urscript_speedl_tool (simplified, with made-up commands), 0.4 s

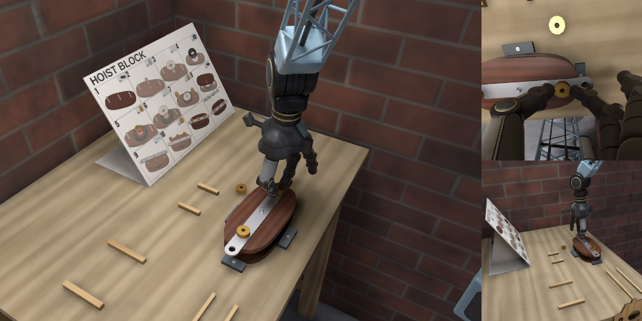R 97 612 679, 0 100 0, 63 0 77, 22, tips 0 -23 176, 30 95 176, 0 22 179, -30 99 175. Camera 688, 1 63 78, 100 -2 0

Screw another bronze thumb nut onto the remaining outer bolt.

speedl(in_tool([0.002, -0.001, 0.002, 0.00, 0.02, 1.72]), a=5)
rq_move(242)
set_thumb([0.000, 0.000, 0.000])
set_index([0.000, 0.000, 0.000])
set_middle([0.000, 0.000, 0.000])
set_ring([0.000, 0.000, 0.000])
